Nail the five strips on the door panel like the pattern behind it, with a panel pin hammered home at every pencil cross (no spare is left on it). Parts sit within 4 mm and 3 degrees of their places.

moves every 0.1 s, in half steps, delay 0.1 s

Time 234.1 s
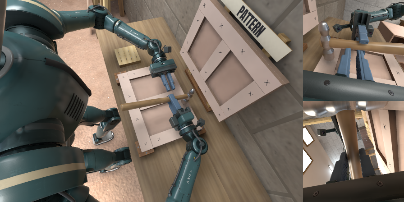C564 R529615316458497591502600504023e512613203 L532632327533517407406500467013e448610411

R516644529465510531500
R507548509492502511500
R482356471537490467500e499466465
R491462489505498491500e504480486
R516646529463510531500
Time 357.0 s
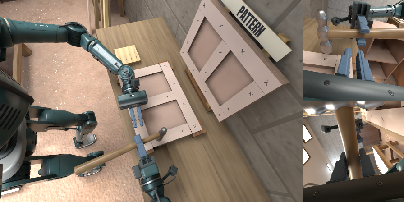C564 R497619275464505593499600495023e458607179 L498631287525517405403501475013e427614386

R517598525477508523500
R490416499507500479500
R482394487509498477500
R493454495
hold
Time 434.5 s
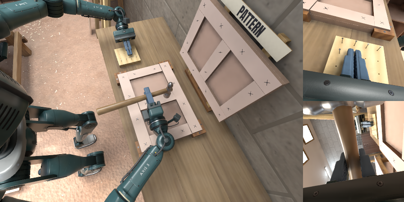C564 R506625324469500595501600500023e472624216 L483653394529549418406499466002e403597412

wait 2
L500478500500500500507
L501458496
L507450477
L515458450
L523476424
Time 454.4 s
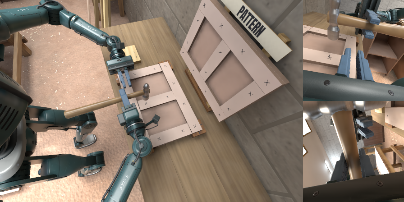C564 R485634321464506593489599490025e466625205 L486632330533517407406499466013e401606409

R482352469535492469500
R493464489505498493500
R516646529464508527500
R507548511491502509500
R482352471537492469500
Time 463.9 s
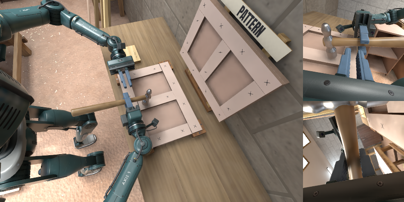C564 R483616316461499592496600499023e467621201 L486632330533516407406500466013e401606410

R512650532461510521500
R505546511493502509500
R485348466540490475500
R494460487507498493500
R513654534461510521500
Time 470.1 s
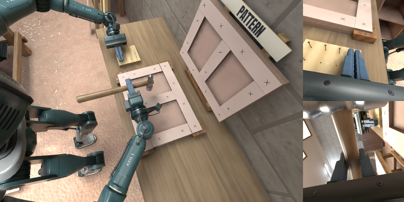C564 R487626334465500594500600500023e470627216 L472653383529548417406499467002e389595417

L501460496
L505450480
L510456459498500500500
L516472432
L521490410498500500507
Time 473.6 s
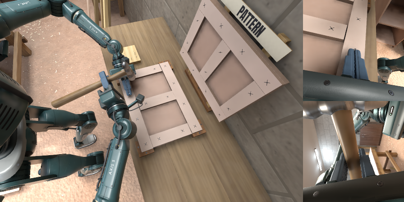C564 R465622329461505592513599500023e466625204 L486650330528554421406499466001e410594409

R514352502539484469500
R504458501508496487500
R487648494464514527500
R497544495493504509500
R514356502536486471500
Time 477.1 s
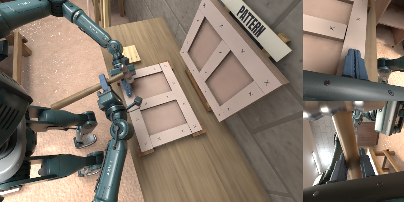C564 R465629328463510592508599492023e467624204 L486650330528554421406499466001e410594409

R514406486522504513500
R567406511
R614508540506498501500
R626558550497500504500
R574538531
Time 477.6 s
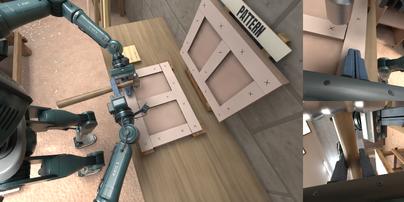C564 R484624333463499593500600501023e469627215 L486650330528554421406499466001e410594409

R525510510498502500500
hold
hold
R459458490508496483500
R418416480517490468500
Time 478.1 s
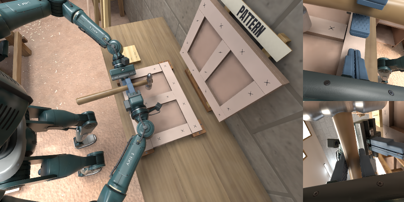C564 R487625334464500593501600500023e470626215 L486650330528554421406499466001e410594409

R400396478519488462500
R408428477512492471500
R434580479477506507500
R464702481450516537500
R493554493488502510500
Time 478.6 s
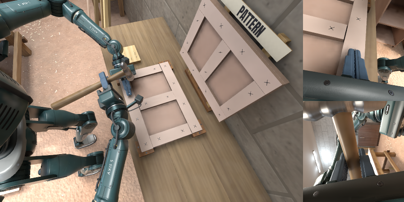C564 R464630328463511592508599492023e466624204 L486650330528554421406499466001e410594409

R513352508537486469500
R505452505510496487500
R489644490466514529500
R495576479483514536500
R516400486522504513500
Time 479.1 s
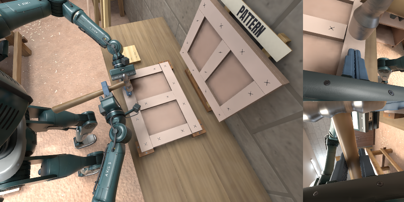C564 R464633327464511593504599490023e465625203 L486650330528554421406499466001e410594409

R565404513524498501500
R613506542506498501500
R626560550495500503500
R576540531
R523512509
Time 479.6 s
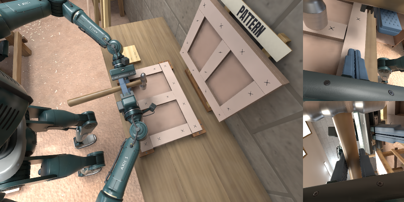C564 R487626334463500593500600500023e470627217 L486650330528554421406499466001e410594409

hold
R500498500
R490488499503500496500
R457452488510496483500
R424416479516494472500
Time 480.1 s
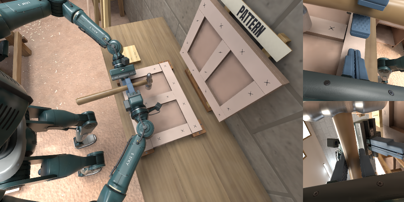C564 R485624334464500593502600501023e469627215 L486650330528554421406499466001e410594409

R409400475519492466500
R411438473510494475500
R441602478472508510500
R469698479451516535500
R497530495495502505500
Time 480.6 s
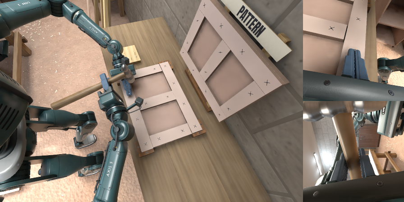C564 R466626328464509593512599495023e466624203 L486650330528554421406499466001e410594409

R513352510537486469500
R503480505503498492500
R492648487463516531500
R495560479487512535500
R520390489527502510500
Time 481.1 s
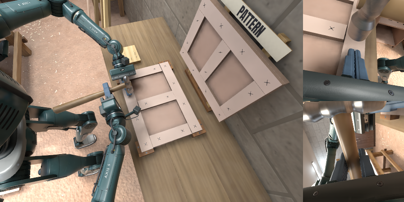C564 R465633327467511594503599489023e464625202 L486650330528554421406499466001e410594409

R572412518522498499500
R621518547504498501500
R622560551495500503500
R567536528496502501500
R519510507
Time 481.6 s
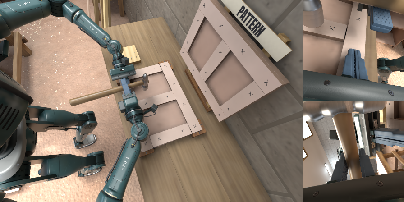C564 R488625334466500594500600500023e469627217 L486650330528554421406499466001e410594409

hold
hold
L500500500500500500500
hold
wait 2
L500500500500500500512
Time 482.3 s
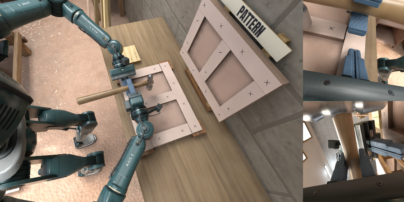C564 R488626334466500594500600499023e470627216 L486650330528554421406499466001e410594409

hold
hold
hold
L497500506
L491494523502500500500
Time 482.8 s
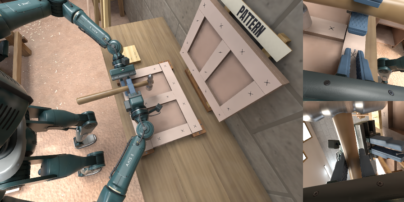C564 R488626334466500594500600499023e470627216 L486650331528554421406499466013e410594409

R496498499 L480486540500502500500
R480494497 L462470537488506496500
R463492493 L446460525477510495500
R445488488 L440454512469514492500
R433488487 L439452502467514491500
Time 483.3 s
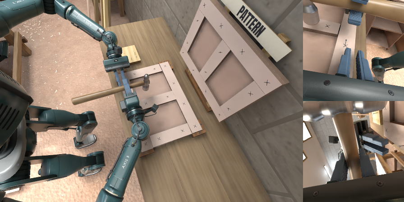C564 R481625333467501594500600499023e468627212 L475642338525541412404498472013e396596414

R431488486 L442454498469514492500
R433488487 L444456498471514492500
R449488489 L458466500477510495500
R465492493 L470476500482508497500
R482496496 L484488500490504499500
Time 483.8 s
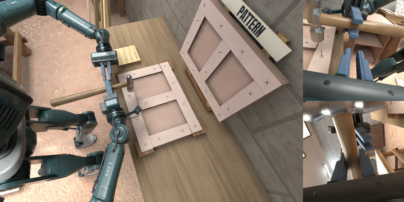C564 R466622330467501594500600499023e465626205 L462632338517518403402499483013e386599416

hold
hold
hold
R513426494529490478500
R522388487545482464500
R503538494503498496500
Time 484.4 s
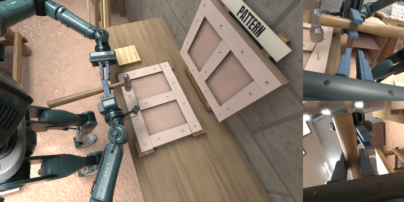C564 R467612328461491592509599513023e465628208 L462632338517516403401499483013e386599416

R479684505459516531500
R492550501491504509500
R517352492539486469500
R504460499508496489500
R479650505464514527500
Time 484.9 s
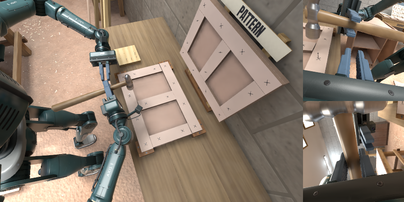C564 R468612328459489591513598518023e463629207 L462631338517516403401499483013e386599416

R492544499492504511500
R518352490536488471500
R504460499508496489500
R479652507464514527500
R494546499492504511500
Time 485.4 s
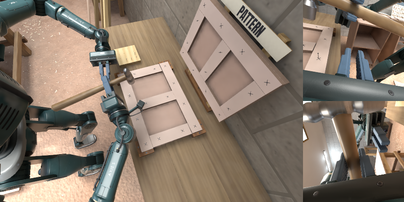C564 R466630329465498594502600502023e460632206 L462632338517516403401499483013e386599416

R519348491538486471500
R508446499510494487500
R479650509462514527500
R479608505466516529500
R494454501494504503500
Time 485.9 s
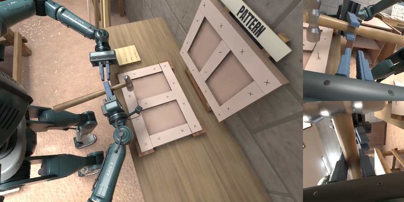C564 R465632329467500594499600499023e460631205 L462632338517516403401499483013e386599416

R502426500503498494500
R500468498
hold
R500498500
R502488500505498497500
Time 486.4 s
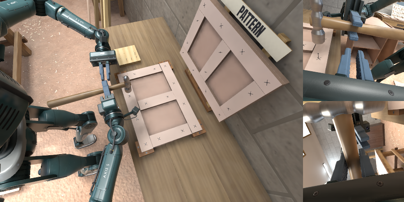C564 R465623329466500594501600500023e464627204 L462632338517516403401499483013e386599416

R511432493525490479500
R518406488539484469500
R502552500498500500500
R480690511459516535500
R492548501492504511500
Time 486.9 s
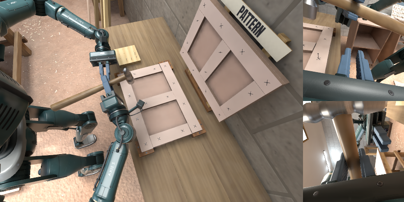C564 R466625329463497593505600505023e460632206 L462632338517516403401499483013e386599416

R516348490537486469500
R505458497508496489500
R481652507464512527500
R494544499493504509500
R516352490537486469500
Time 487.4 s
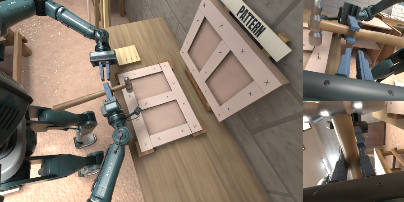C564 R465634329465499594499600500023e460632206 L462632338517516403401499483013e386599416

R504460499507496491500
R481650509464514527500
R492544499493504509500
R516348488539486469500
R504464499505496491500
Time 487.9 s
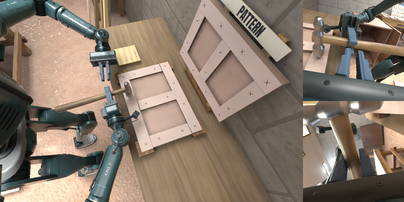C564 R467623328463493593505599509023e462631208 L462632338517516403401499483013e386599416

R481654509462514529500
R494544499493504509500
R516352488539486469500
R504464499507496491500
R481650509464514527500
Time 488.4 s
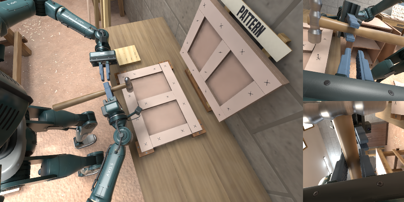C564 R468615328460490591512598516023e462630207 L462632338517516403401499483013e386599416

R494544499493504509500
R516348488536486471500
R506456499507496491500
R480650511460514529500 L500500500
R481602507
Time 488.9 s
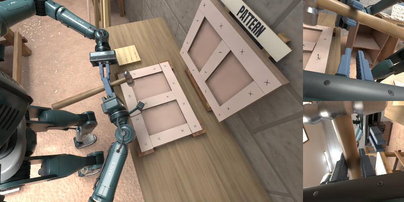C564 R466633329465500594500600500022e460632206 L462632338517516403402499483013e386599416

R498432500498502502500
R504412499505498497500
R500460498505498495500
hold
R500498500
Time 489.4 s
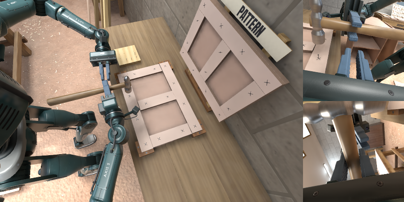C564 R465623329466500594500600500023e464627205 L462632338517516403401499483013e386599416

R498488498503498494500
R486436482521490481500
R478416471530484474500
R497560504491498507500
R521696537456512538500
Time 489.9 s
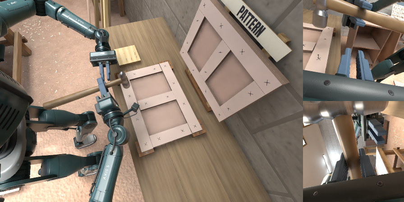C564 R463613326459493591510599512023e463628205 L462631338517516403401499483013e386599416

R505552509490502511500
R480352469535490469500
R493462491505498491500
R516658531462512529500
R507548509491502509500
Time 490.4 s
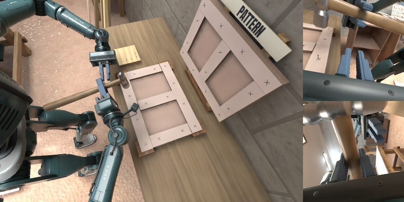C564 R464626328462500592501600501022e462630206 L462631338517516403401499483013e386599416

R480352469536488471500
R493462491507498491500
R516660531462512529500
R507552509489502509500
R480352469536488471500
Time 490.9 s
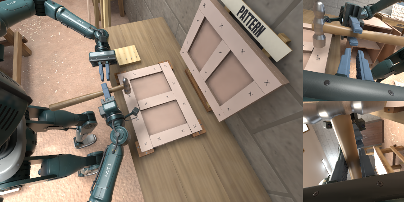C564 R465635330464503593496600495024e462630206 L462632338517516403402499483013e386599416

R493464491507498491500
R516656531462512529500
R509552511488504510500
R480348469539488469500
R493464491509498491500
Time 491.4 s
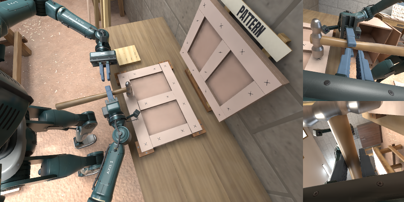C564 R465624328462498592502600504023e463629205 L462632338517516403401499483013e386599416

R516656531462512529500
R507548509489502509500
R480352469536488471500
R491456489510498489500
R518654533461512531500
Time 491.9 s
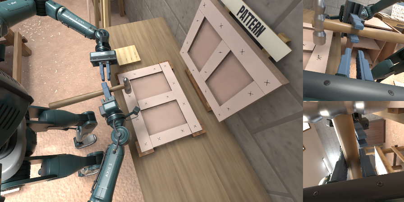C564 R463615326459493591509599511023e463628205 L462631338517516403401499483013e386599416

R520602531466512528500
R499426504498502500500
R493404491507498493500
R497456495
R500496500
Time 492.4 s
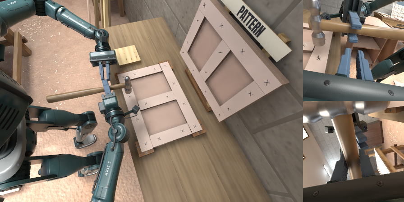C564 R465622330465504594498600495023e467624205 L462631338517516403401499483013e386599416

hold
R498488498505498497500
R490442482517488492500
R488422472523482491500
R505564507486498514500
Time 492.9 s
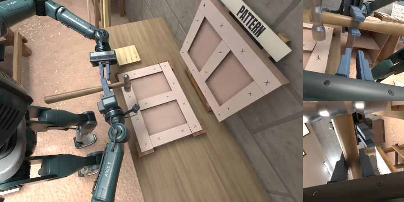C564 R464614328459497591500600504023e467625205 L462632338517516403401499483013e386599416

R520698541453514534500
R505554511489504509500
R483352465538488473500
R493462489507496493500
R515658534458512524500
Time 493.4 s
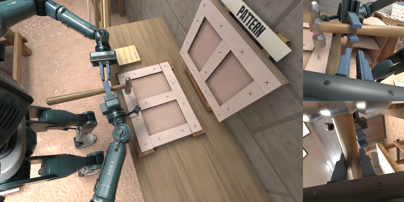C564 R464615327457495590498600504023e466626206 L462631338517516403401499483013e386599416

R507544511489504507500
R483348465538488473500
R493464489507498493500
R515660534460512525500
R505546511491502509500
